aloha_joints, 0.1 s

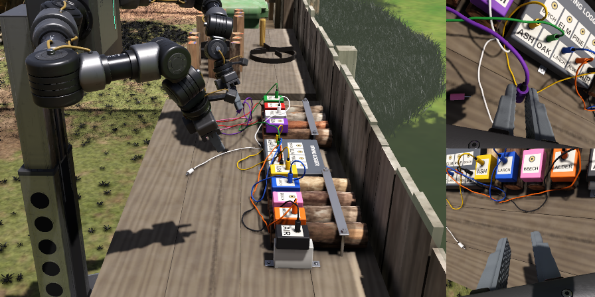R joints 70 78 -69 115 -62 5 -69, 477 -401 1145, 33 41 -85, 33 -89 -30, 27. L joints 85 33 -106 114 -57 -32 3, 525 157 1036, 39 -20 -90, 26 -91 31, 13. Torso joints 918. Base. Camera 537 -1652 1701, -3 91 -42, 100 4 0
[1.482, 0.572, -1.856, 1.996, -0.988, -0.550, 0.053, 0.11, 1.226, 1.367, -1.209, 2.012, -1.081, 0.091, -1.206, 0.24, 0.918, 0.000, 0.000, 0.000]

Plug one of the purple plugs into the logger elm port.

[1.514, 0.420, -1.919, 2.002, -1.079, -0.773, 0.103, 0.00, 1.225, 1.368, -1.209, 2.011, -1.079, 0.092, -1.208, 0.24, 0.918, 0.000, 0.000, 0.000]
